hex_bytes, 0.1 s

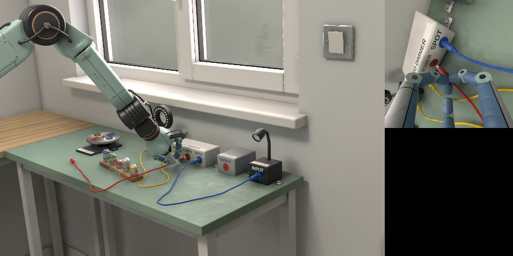R -86 575 1669, 41 77 49, -57 64 -52, 1, tips 0 -8 131, 9 3 134, -8 2 134. Base. Camera 601, -2 27 96, 100 6 0

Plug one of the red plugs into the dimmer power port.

7F37E78177E57E57F2FFF80080C8007F47F37F480D7F37F3800800800
